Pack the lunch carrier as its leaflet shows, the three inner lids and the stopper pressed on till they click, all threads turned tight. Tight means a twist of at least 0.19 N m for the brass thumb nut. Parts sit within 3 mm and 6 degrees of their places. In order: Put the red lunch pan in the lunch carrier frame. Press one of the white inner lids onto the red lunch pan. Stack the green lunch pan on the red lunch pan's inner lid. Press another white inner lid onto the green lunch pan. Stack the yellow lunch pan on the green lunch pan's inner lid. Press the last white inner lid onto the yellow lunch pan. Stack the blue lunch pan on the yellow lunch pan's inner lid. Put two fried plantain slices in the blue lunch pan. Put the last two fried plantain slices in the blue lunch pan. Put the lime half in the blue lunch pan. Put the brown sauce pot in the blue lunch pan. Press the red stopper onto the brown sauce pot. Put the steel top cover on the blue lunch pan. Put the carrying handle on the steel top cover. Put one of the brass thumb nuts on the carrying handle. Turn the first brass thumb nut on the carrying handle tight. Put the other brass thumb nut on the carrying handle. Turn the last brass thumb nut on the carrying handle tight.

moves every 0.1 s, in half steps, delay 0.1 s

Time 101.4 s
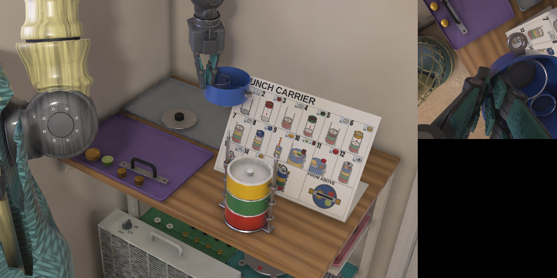C536 R504688574500600500598500519007e433538540

R571548404500490496500
R561566426
R544576448499496498500
R525566471
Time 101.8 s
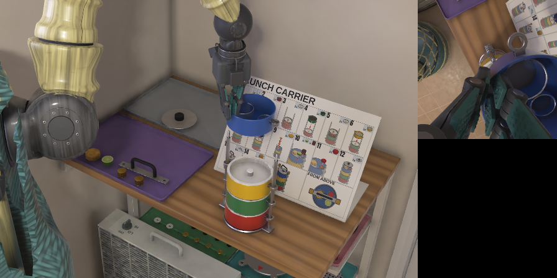C536 R518698554501600501597499525007e458537533

R511548487
R501524495
hold
hold
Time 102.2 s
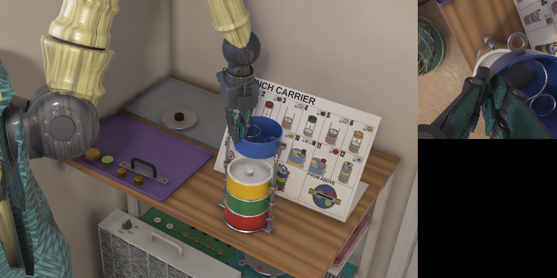C536 R522709550501600500596499527007e472542535

hold
R491498489500498500500
R481500476500496500500
R480504475500496500500
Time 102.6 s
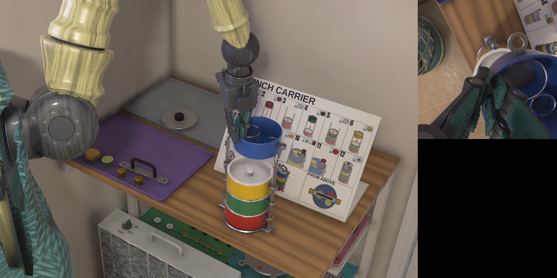C536 R521709549501600500596499527007e472541534

R483510480500496500500
R492520491
R497526499
R500522500
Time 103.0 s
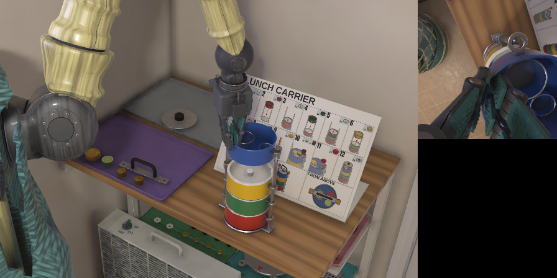C536 R518712545501600501596499529007e475541532

R499514498
R498510497
R499508498
hold
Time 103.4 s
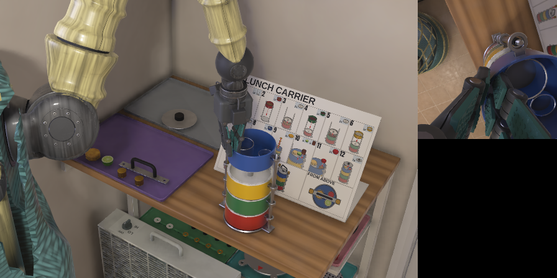C536 R518716545501600500596499530007e481544533

hold
hold
hold
R497498499
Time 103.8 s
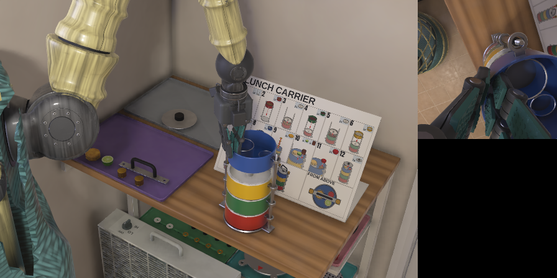C536 R518717545501600500596499530007e481544533

hold
hold
R497500499
hold
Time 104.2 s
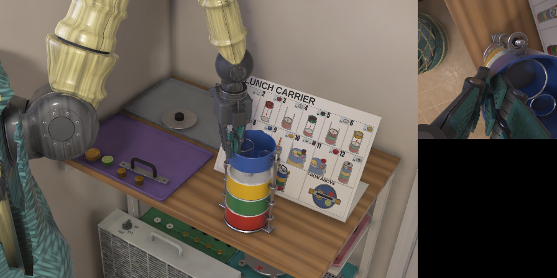C536 R518717545501600500596499530007e481544534

hold
hold
R498512501
R498526501
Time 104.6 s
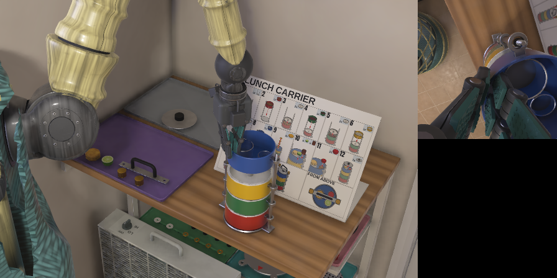C536 R518718545501600500595499530007e482545534

R500530500
R499526498
R499520498
R497516499
